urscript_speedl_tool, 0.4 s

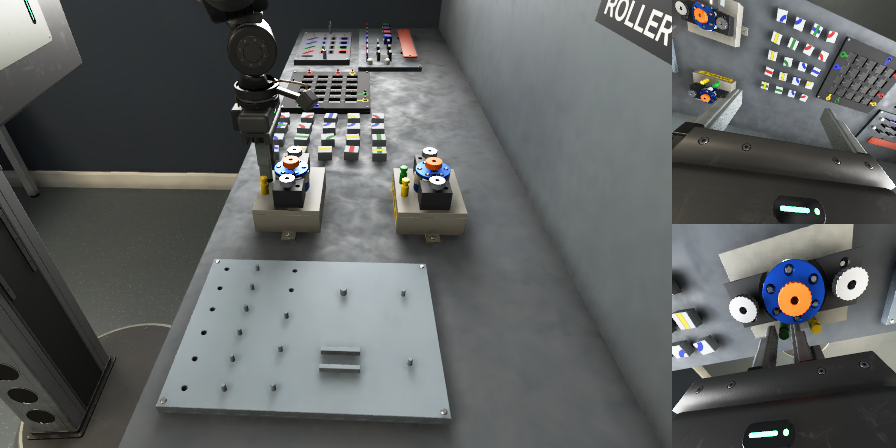R -127 389 661, 0 100 0, -5 0 -100, 20. L -13 117 875, 0 100 0, -3 0 100, 110. Base. Camera 449, -1 62 79, 100 2 0

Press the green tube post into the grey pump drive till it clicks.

speedl(in_tool([-0.001, 0.000, -0.150, 0.00, 0.00, 0.00]), a=5) # right
rq_move(117) # right
speedl(in_tool([0.000, 0.000, 0.000, 0.00, 0.00, 0.00]), a=5) # left
rq_move(0) # left
set_base([0.000, 0.000, 0.000])
